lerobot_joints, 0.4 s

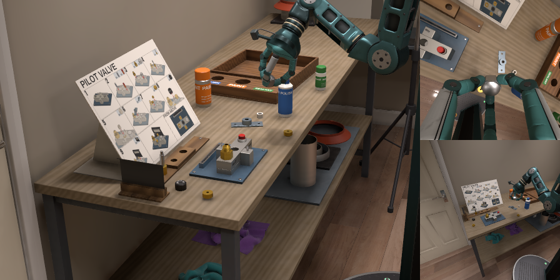R joints 57 2 122 45 -103 91, 346 -257 1028, 27 -30 -92, -74 -67 0, 27, tips 0 -20 153, 20 12 152, -19 11 152. Torso joints 829. Base. Camera 1138 1363 1636, -32 -86 -40, -93 36 -3
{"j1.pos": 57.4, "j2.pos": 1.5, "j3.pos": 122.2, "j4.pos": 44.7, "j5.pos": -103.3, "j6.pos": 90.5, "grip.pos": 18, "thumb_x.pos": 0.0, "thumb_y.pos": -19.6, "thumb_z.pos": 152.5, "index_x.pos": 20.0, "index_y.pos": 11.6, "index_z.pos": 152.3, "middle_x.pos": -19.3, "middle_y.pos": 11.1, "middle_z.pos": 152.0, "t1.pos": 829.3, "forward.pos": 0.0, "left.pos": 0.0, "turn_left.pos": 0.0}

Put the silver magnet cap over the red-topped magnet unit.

{"j1.pos": 44.0, "j2.pos": 10.2, "j3.pos": 109.4, "j4.pos": 43.7, "j5.pos": -108.5, "j6.pos": 91.3, "grip.pos": 8, "thumb_x.pos": 0.0, "thumb_y.pos": -3.8, "thumb_z.pos": 144.8, "index_x.pos": 0.2, "index_y.pos": -0.3, "index_z.pos": 141.5, "middle_x.pos": -1.5, "middle_y.pos": 1.3, "middle_z.pos": 142.2, "t1.pos": 829.3, "forward.pos": 0.0, "left.pos": 0.0, "turn_left.pos": 0.0}
